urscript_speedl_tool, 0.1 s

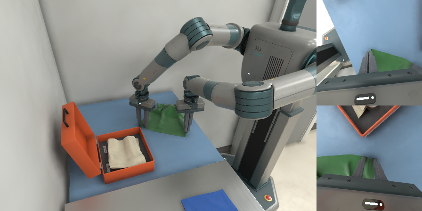R -71 735 882, 0 100 0, -89 0 46, 30. L 158 700 810, 0 100 0, -98 0 -19, 2. Base. Camera 749, 1 57 82, 100 -2 0

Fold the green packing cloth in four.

speedl(in_tool([0.000, 0.000, 0.000, 0.00, 0.00, 0.00]), a=5) # right
rq_move(204) # right
speedl(in_tool([0.000, 0.000, 0.000, 0.00, 0.00, 0.00]), a=5) # left
rq_move(255) # left
set_base([0.000, 0.000, 0.00])
